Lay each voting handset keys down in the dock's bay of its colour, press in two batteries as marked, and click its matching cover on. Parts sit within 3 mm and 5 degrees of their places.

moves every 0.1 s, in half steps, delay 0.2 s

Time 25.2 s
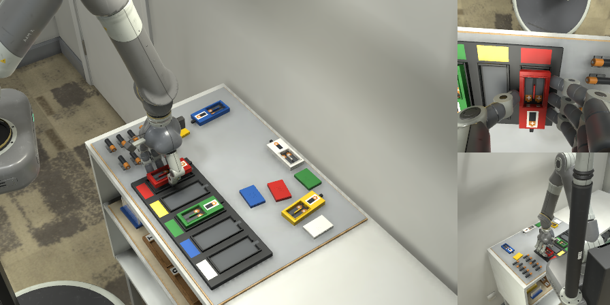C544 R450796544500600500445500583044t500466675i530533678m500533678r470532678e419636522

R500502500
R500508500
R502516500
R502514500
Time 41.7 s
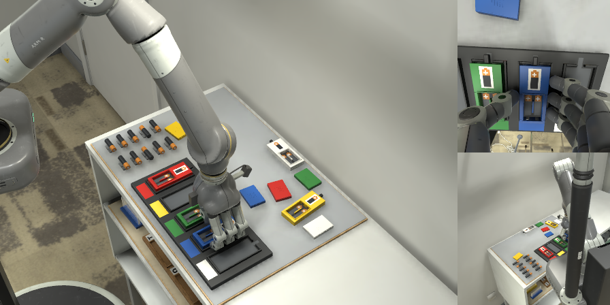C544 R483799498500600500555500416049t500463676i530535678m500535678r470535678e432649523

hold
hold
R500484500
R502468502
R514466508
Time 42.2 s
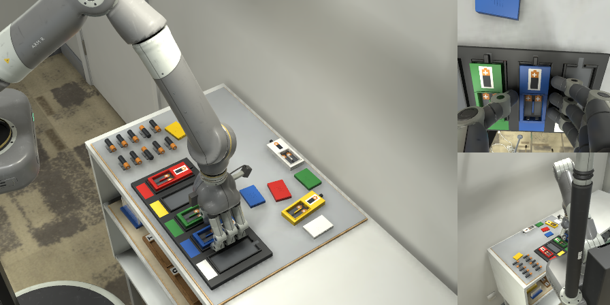C544 R483799498500600500555500416053t500461675i530537678m500537678r470537678e432649523

R531472515
R568478528500496502500
R599482541500494502500
R613490548500494500500
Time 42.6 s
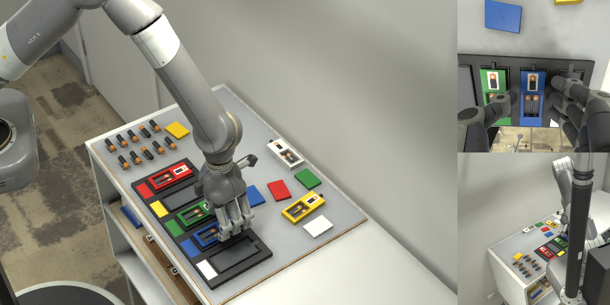C544 R489792500500600500555500417053t500461676i530537678m500537678r470537678e430647525

R613498550500492500500
R615500548500492498500
R612502546500494498500
R599510541500494498500
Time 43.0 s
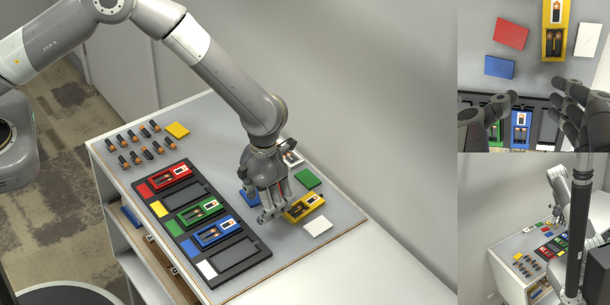C544 R514790511499600500560501420053t500461676i530537678m500537678r470537678e437658529

R586518535
R573524529502496498500
R550530519
R530530511502498498500
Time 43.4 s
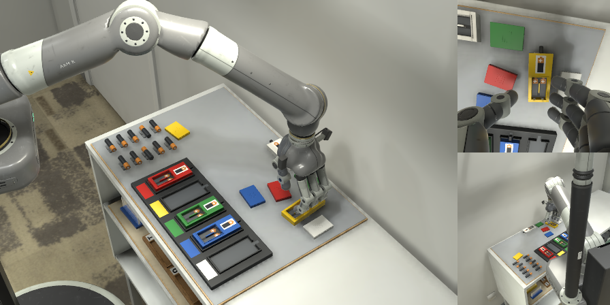C544 R535792519499600499563500422053t500461676i530537678m500537678r470537678e446678530

R515518503
R506506501
hold
hold
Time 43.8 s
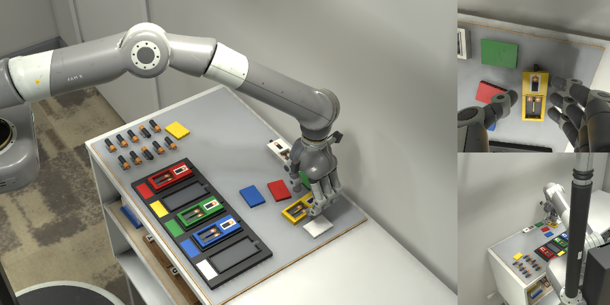C544 R541797522499600500564500423053t500461676i530537678m500537678r470537678e450691528

R500518500
R500534500
R500530500
R500516500t500504500i500496500m500496500r500496500
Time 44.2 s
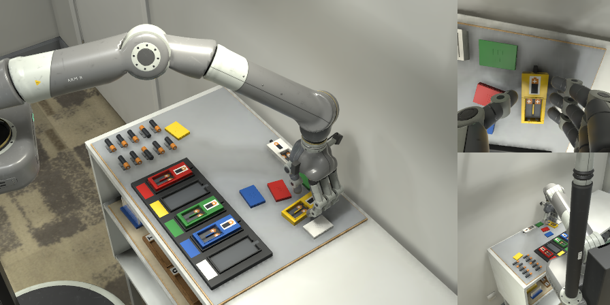C544 R541800522500600500564500423053t500461676i530537678m500537678r470537678e451692528

Ri500495500m500495500r500495500
R500502500t500504500i500495500m500495500r500495500
Rt500504500i500495500m500495500r500495500
Rt500499500i500495500m500495500r500499500
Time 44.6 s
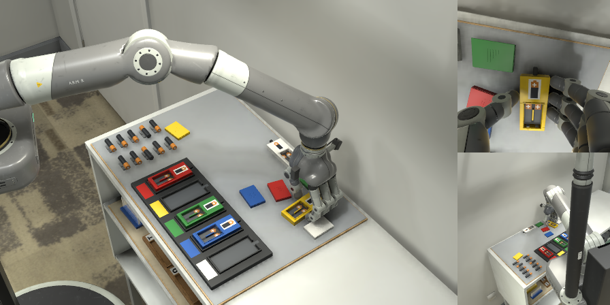C544 R541803522500600500564500423047t500464676i530534678m500534678r470534678e451695528

Ri500500499m500495500
Rt500503499i500499499m500498499r500498499
Rt500509498i500498499m500497499r500496499
R498500500t500512498i500495500m500496499r500494499
R500490500i500495499r500495499
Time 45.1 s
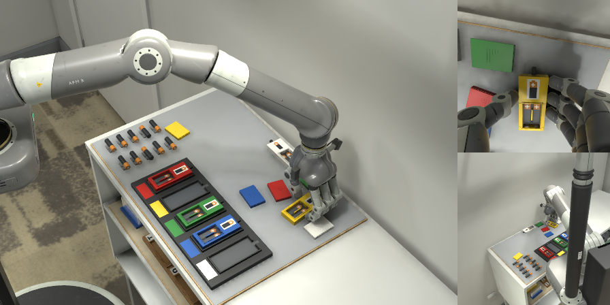C544 R541803522500600500564500423046t500463676i530532678m500532678r470532678e451695528

R500480500t500509498i500494499m500495499
R500472500r500494499
R500472500
R500482500
